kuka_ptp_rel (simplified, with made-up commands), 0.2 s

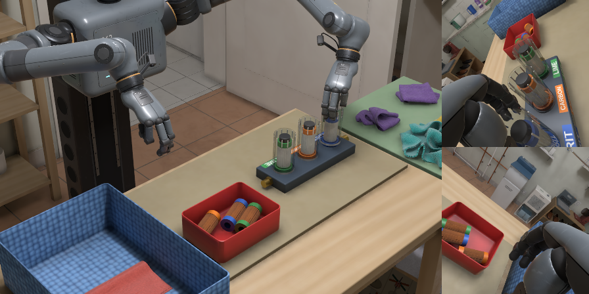R joints 73 88 -53 113 -100 73 -134, 537 -206 1078, 1 0 -100, 100 0 1, 48, tips 17 14 124, 26 79 125, 6 79 125, -13 40 66. L joints 88 89 -90 90 135 -57 -55, 591 349 984, 1 0 -100, -47 88 0, 50, tips 17 -13 123, 27 -79 125, 6 -79 125, -14 -43 56. Torso joints 611. Base. Camera 1738 -1018 1990, -64 54 -54, 65 76 -1

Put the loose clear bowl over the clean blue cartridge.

R: GRIP(48.2)
L: PTP_REL {A1 -2.82, A2 -8.88, A3 5.14, A4 -13.76, A5 3.48, A6 -17.97, A7 -20.99}
L: GRIP(34.7)
